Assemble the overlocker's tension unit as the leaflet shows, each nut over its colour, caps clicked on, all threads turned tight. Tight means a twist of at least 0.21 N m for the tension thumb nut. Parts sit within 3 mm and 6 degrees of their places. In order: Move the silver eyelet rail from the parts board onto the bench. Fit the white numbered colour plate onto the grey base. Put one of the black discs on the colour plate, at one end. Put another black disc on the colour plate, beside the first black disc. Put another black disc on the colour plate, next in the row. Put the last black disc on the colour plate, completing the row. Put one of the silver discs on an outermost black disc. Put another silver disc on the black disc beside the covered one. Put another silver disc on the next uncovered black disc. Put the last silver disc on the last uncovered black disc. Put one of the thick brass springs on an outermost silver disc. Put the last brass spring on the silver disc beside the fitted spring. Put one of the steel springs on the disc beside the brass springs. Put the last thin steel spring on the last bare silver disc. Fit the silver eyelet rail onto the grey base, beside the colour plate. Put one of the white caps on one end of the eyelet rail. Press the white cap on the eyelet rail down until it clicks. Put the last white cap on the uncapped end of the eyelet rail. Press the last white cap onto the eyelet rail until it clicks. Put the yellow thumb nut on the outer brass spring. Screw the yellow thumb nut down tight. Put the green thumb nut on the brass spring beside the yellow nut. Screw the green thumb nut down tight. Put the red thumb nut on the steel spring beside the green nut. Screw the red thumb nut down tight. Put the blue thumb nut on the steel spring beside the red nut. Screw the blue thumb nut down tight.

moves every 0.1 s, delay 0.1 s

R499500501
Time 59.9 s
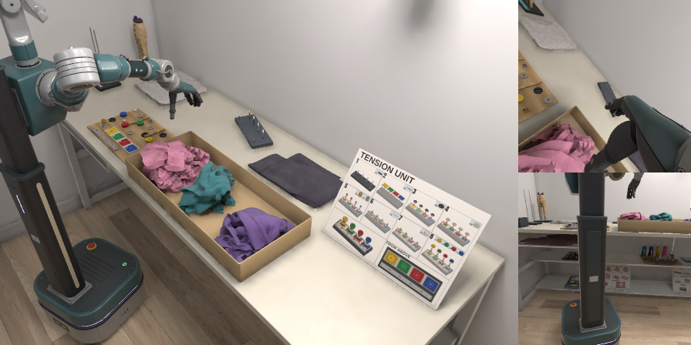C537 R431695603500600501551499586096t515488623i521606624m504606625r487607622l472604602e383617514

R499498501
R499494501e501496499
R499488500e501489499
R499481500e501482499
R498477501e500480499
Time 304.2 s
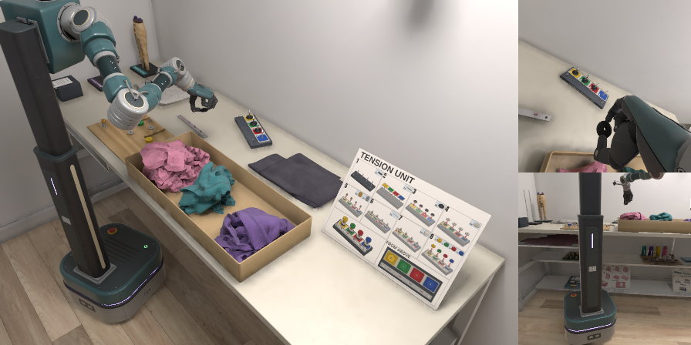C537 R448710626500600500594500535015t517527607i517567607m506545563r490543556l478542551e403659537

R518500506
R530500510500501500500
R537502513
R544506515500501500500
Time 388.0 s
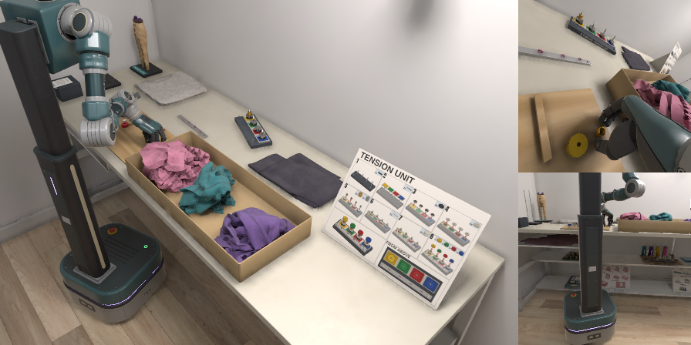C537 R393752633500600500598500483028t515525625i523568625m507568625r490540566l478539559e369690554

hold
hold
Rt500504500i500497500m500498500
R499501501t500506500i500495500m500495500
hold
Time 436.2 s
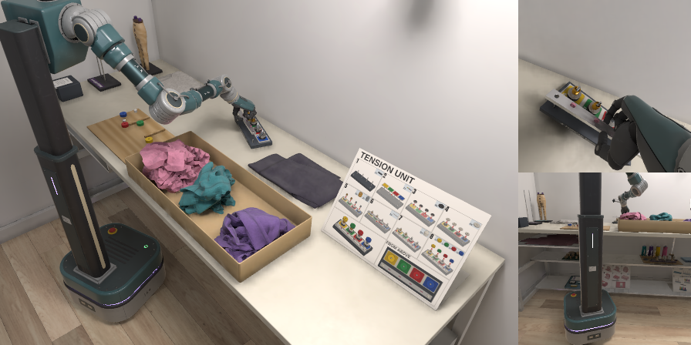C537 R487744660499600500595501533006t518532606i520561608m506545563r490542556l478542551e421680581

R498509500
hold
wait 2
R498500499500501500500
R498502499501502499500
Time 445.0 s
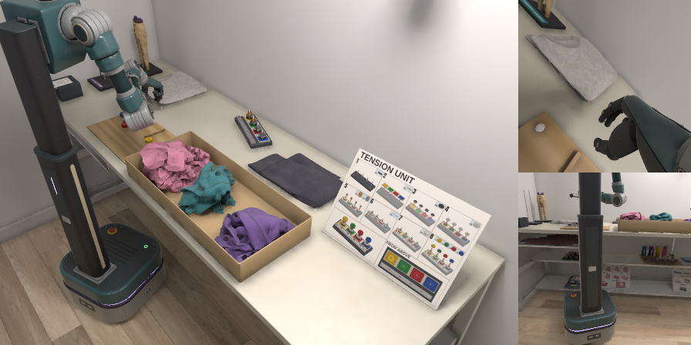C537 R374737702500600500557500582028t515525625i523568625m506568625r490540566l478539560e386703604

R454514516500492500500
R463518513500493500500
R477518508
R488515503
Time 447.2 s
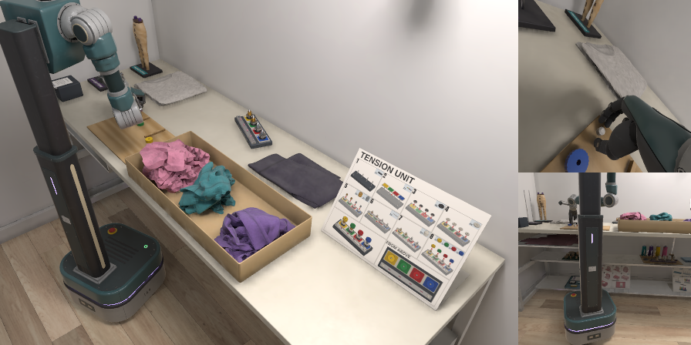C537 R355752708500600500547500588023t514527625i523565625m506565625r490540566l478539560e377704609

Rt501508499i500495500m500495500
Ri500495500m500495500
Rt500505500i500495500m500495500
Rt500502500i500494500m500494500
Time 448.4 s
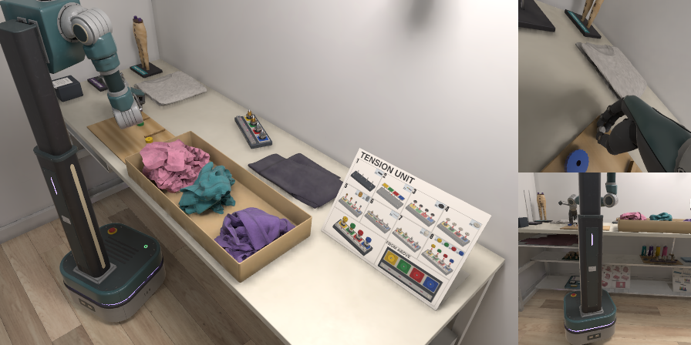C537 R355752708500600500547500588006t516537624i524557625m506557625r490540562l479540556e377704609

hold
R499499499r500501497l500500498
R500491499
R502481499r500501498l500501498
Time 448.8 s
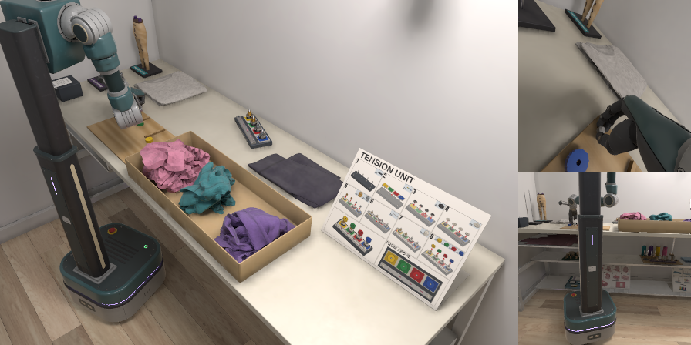C537 R355751708500600500547500588006t516536624i524557625m506557625r490540558l479540553e378704609

R511472498e513498500
R523470495r500501498
R537474493
R547481491r499501499l500501499
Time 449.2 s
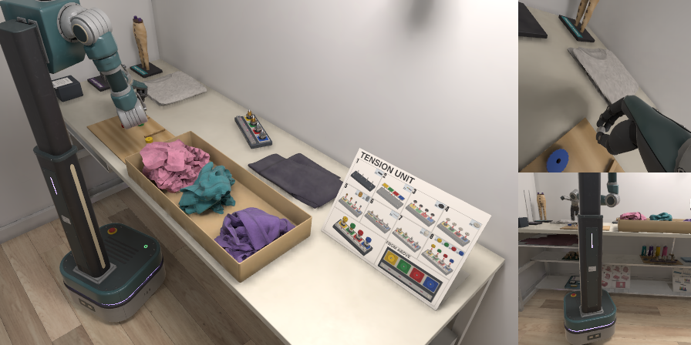C537 R364740706500600500547500588006t516537624i524557625m506557625r490541557l478541552e385703607

R552486490
R553488490
R553489490r500502499e537486484
R553490490
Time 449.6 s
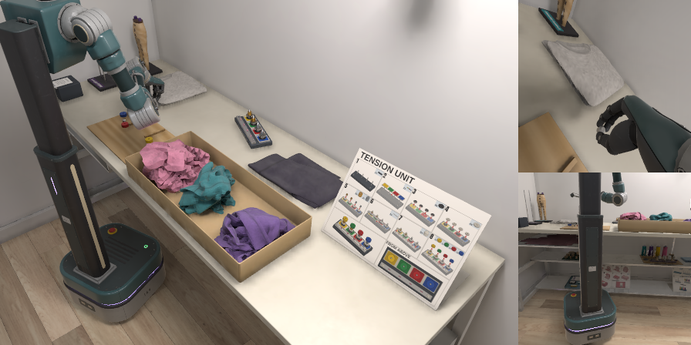C537 R386735702500600500547500588006t516537624i524557625m506557625r490542556l478542551e398698601

R554490490
R554490490
R554492490
R554495490
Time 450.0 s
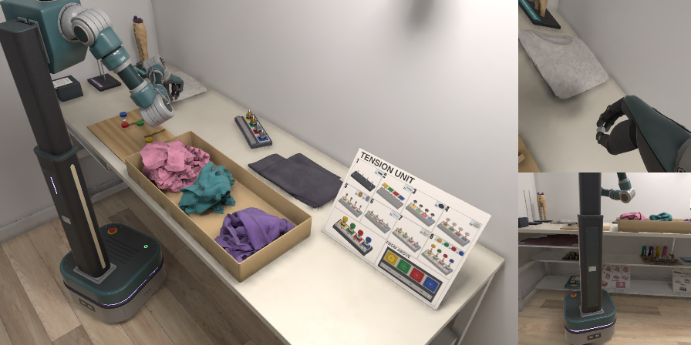C537 R409731698500600500547500588006t516537624i524557625m506557625r490543556l478542551e411691594

R554497490
R554498490e527476486
R554499489e525476487
R554499489
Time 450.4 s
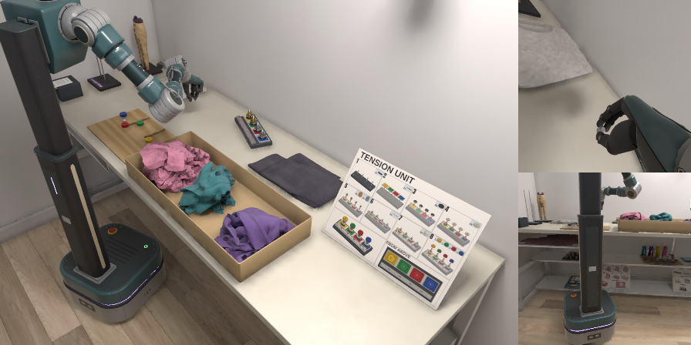C537 R431730694500600500547500588006t516537624i524557625m506557625r490543556l478542551e422682589

R554499489
R554499490
R554499490
R554499490
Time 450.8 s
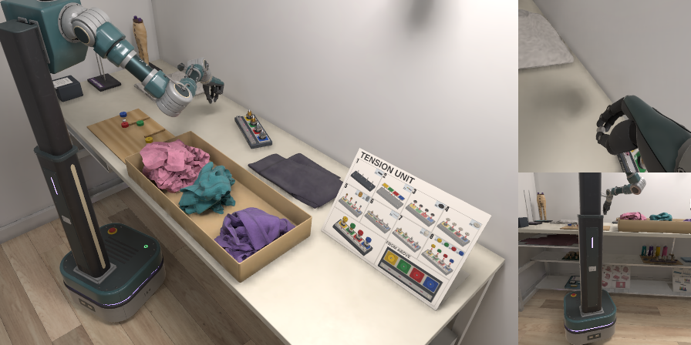C537 R454730690500600500547500588006t516537624i524557625m506557625r490543556l478542551e429674587

R552502489
R548507490
R538515492
R526521494
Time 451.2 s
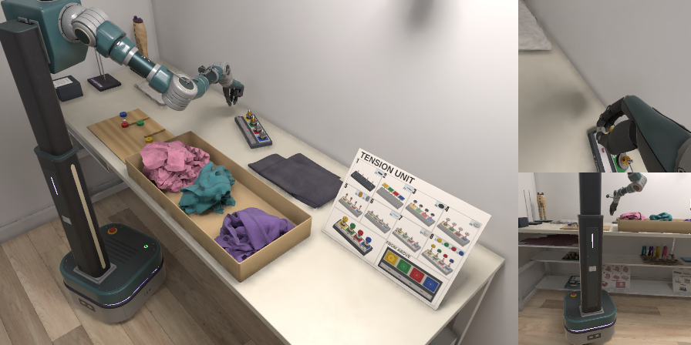C537 R474734686500600500547500588006t516537624i524557625m506557625r490543556l478542551e432671589

R512522497
R503517498
R499509500
hold
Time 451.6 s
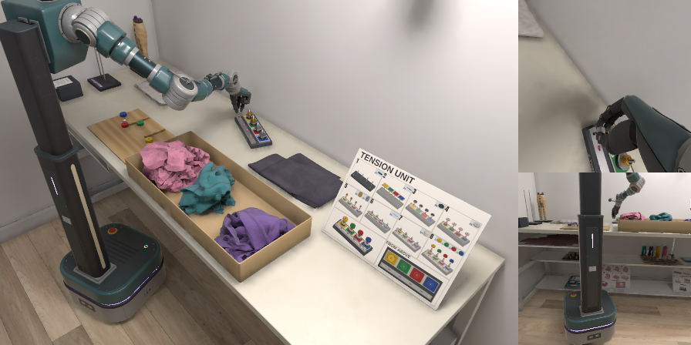C537 R478741686500600500547500588006t516537624i524557625m506557625r490543556l478542551e431673592

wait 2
R498500500
R498502500
R499503499
R499503499
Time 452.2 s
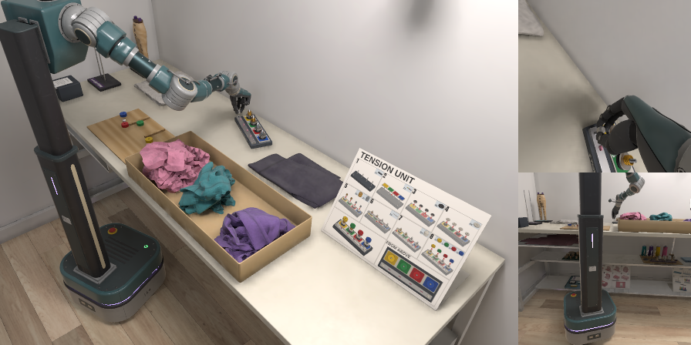C537 R478742686500600500547500588006t516537624i524557625m506557625r490543556l478542551e431673592

R499503500
R498503500
R498502500
R498502499
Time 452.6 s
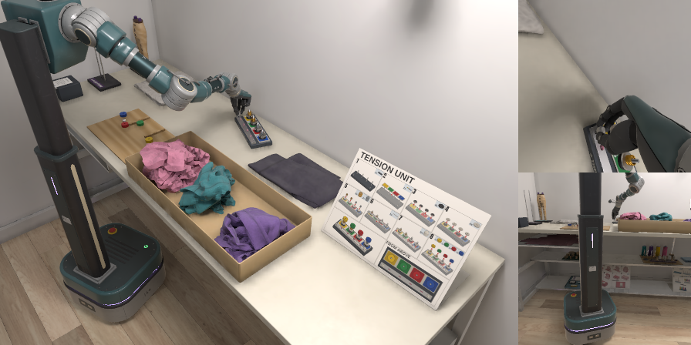C537 R478743686500600500548500588006t516537624i524557625m506557625r490543556l478542551e431674593

R498502499
R498503499
R499503500
R499503500
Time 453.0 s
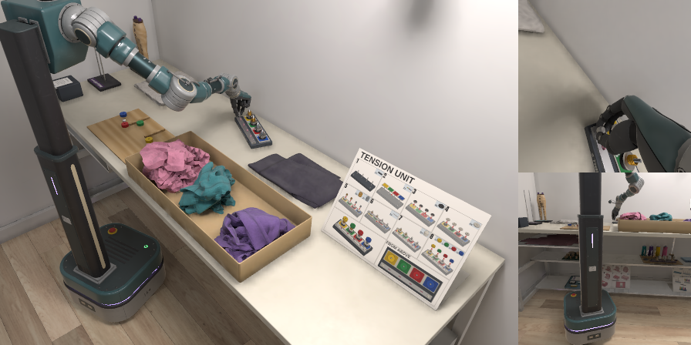C537 R478745686500600500547500588006t515537624i524557625m506557625r490543556l478542551e430674593

hold
R498501500
hold
hold
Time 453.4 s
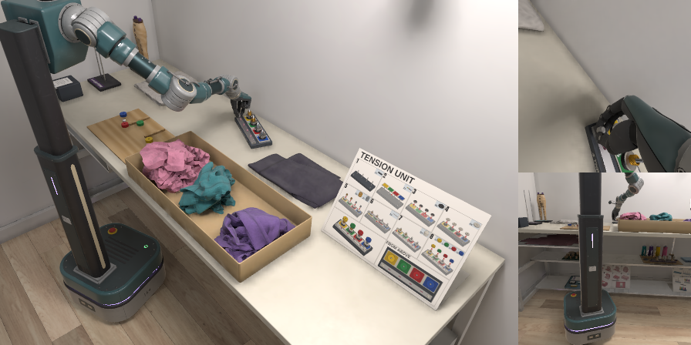C537 R478746686500600500547500588006t515536624i524557625m506557625r490543556l478542551e430674593

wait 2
R498500500
R498502500
R498504500
R498505500
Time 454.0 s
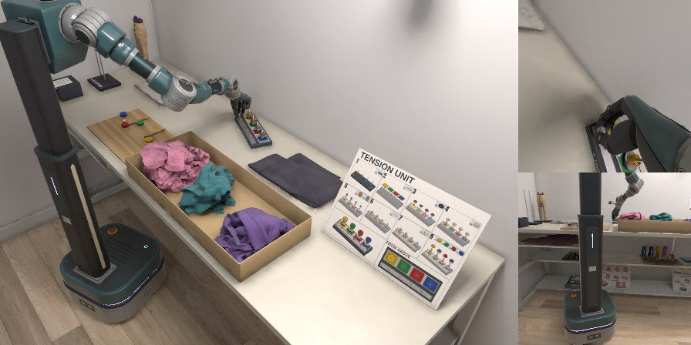C537 R478746686500600500548500588006t515536624i524557625m506557625r490543556l478542551e430675594

R498506500
R498507500
R498508499
hold
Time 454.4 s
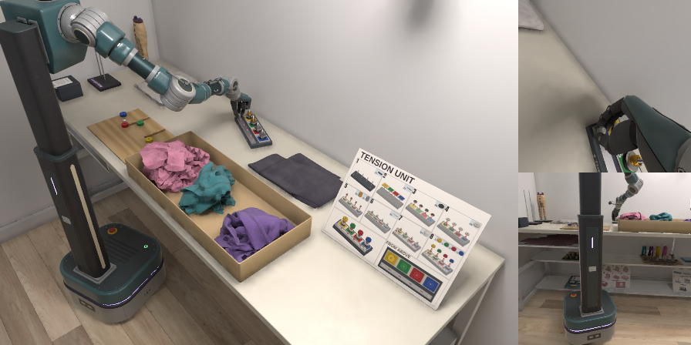C537 R478747686501600501548499588006t515535624i524556625m506556625r490543556l478542551e430675594

hold
R498503499t501510497i499496499m500496498
R499499500t500500501i500500501m500499500
R499498500t500499500i500501500m500501500
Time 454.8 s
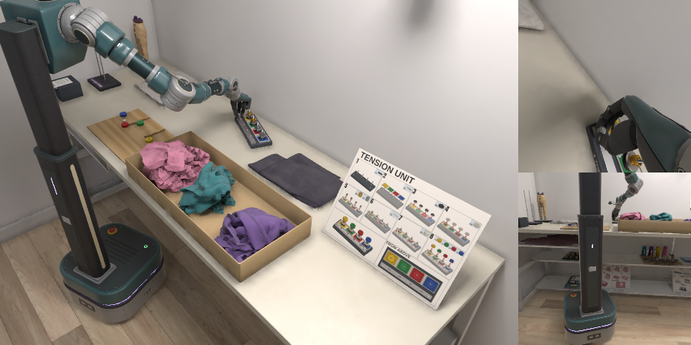C537 R478747686500600500547500588007t515534625i524556625m507556625r490543556l478542551e430675594

R499498500t500499500i500502500m500502500
R498498500t500499499i500503499m500503500
R498497500t500499499i500503500m500503500
Rt500493499i500509500m500509500r500498504l500499503
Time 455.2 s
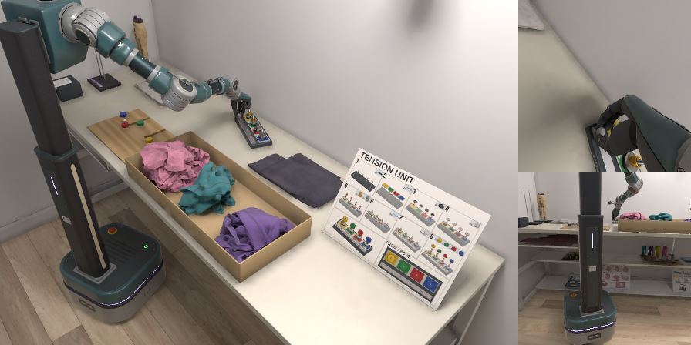C537 R478746686500600500547500588013t515531624i524559625m506559625r490543556l478542551e430675594

Rt500492499
Rt500495500m500507500r500498507l501498506
Ri500503501r500500504
Rt500501501r500500504l500500503
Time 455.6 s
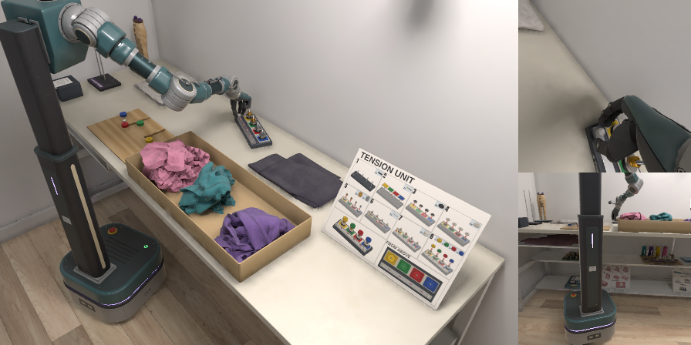C537 R478746686500600500547500588028t515525624i524567625m506568625r490541562l479539557e430675594

R499495499r500500502l500500502
R499492500r500500502
R499489500r500500502
R498490500l501500501
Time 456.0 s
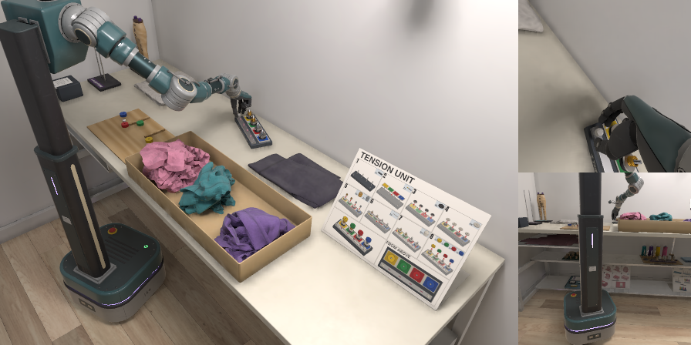C537 R478744686500600500547500588027t515526625i524568626m506568625r490541565l478539558e431674593

R499493499r500499501
Rr500499501
hold
Rt500504500i500496500m500498501
R498499500t500506500i500494500m500496501
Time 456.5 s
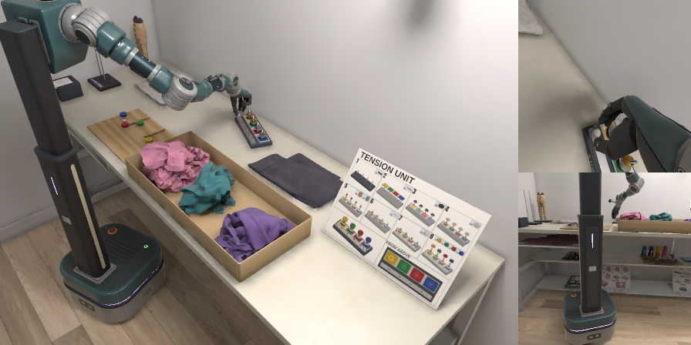C537 R479742686500600500548500588027t515526625i524568626m506568625r490540566l479539559e431673593

Rt500506500i500494500m500495500
Rt500505500i500493500m500494500
Rt500505500i500494500m500494500
Rt500505500i500493500m500495500
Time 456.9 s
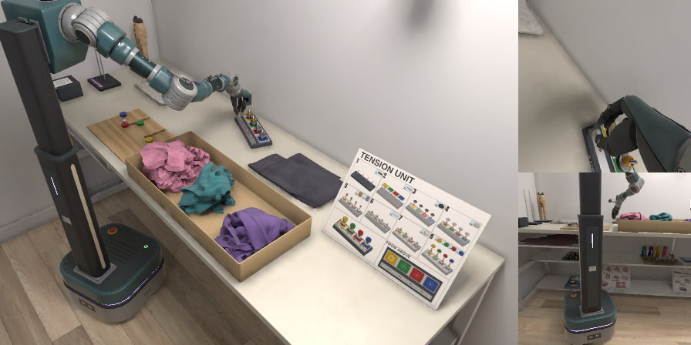C537 R479742686500600500547500588013t515533625i524560626m506562626r490540566l479540559e431673593

Rt500505500i500493500m500494500
Rt500505500i500493500m500494500
Rt500505500m500494500
Ri499497499m500497499
